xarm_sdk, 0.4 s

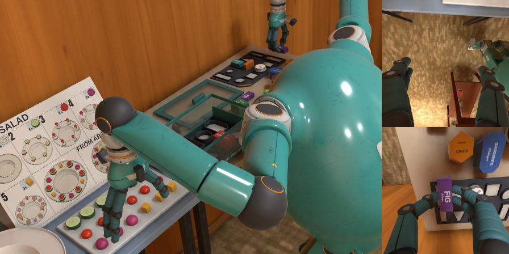R 500 -515 78, -1 2 -100, 2 100 2, 21, tips 0 -19 145, 12 19 146, -12 19 146. L 105 577 254, 0 0 -100, -1 -100 0, 126, tips 0 75 145, 12 -74 147, -12 -74 147. Base. Camera -556 1028 960, 60 -58 -55, -74 -66 -12
right.set_servo_cartesian([499.7, -515.1, 77.8, 179.1, -0.8, 178.7])
right.set_gripper_position(139)
right.move_thumb(0.0, -18.8, 145.0)
right.move_index(11.5, 18.7, 146.2)
right.move_middle(-11.5, 19.0, 146.3)
left.set_servo_cartesian([104.6, 577.2, 253.7, 179.8, 0.3, -0.5])
left.set_gripper_position(850)
left.move_thumb(0.0, 75.1, 145.4)
left.move_index(11.5, -74.1, 146.5)
left.move_middle(-11.5, -74.1, 146.5)
base.move(0.0, 0.0, 0.0)

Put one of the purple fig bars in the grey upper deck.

right.set_servo_cartesian([534.0, -530.3, 39.7, 179.6, -0.5, 178.7])
right.set_gripper_position(41)
right.move_thumb(0.0, -2.8, 138.9)
right.move_index(11.5, 4.7, 141.4)
right.move_middle(-11.5, 6.3, 142.0)
base.move(0.0, -0.1, 0.0)
